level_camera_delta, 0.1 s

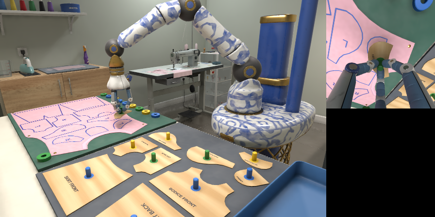R -190 299 910, 1 100 1, 61 1 -80, 9, tips 0 -14 146, 11 6 146, -11 6 146. Base. Camera 386, -1 32 95, 100 3 0

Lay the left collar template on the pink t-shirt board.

R494512502500494501491t500505497i491495495m509496495 B500500500
